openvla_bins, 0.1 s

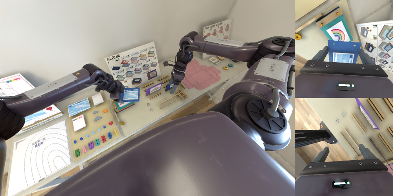R 160 -71 662, -20 74 64, 8 -64 77, 100. L -172 -23 681, 17 26 95, 1 -96 26, 99. Base. Head -31 58. Camera 706, 0 -53 -85

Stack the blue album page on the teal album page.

143 127 134 140 121 110 255 121 131 130 116 114 111 203 128 128 128 128 128
